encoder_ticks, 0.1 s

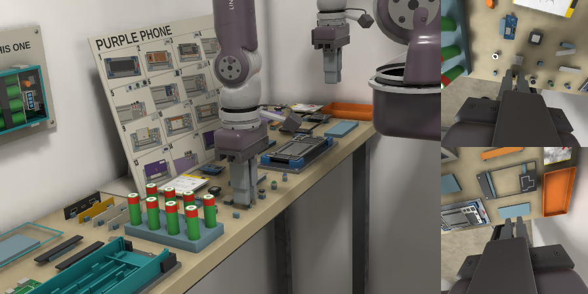R joints 12 18 21 117 0 24 -12, 370 -256 127, -1 0 -100, 0 -100 0, 12. L joints 7 31 29 120 6 -1 -12, 331 221 23, 0 0 -100, 1 -100 0, 14. Torso joints 770. Base. Camera -137 954 394, 54 -78 -31, -83 -55 -7
2188,2253,2291,3378,2049,2321,1910,12,2125,2401,2382,3413,2111,2041,1913,14,770,0,0,2048

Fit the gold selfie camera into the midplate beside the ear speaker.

2187,2253,2291,3378,2049,2321,1910,12,2124,2407,2370,3417,2114,2043,1911,0,770,0,0,2048
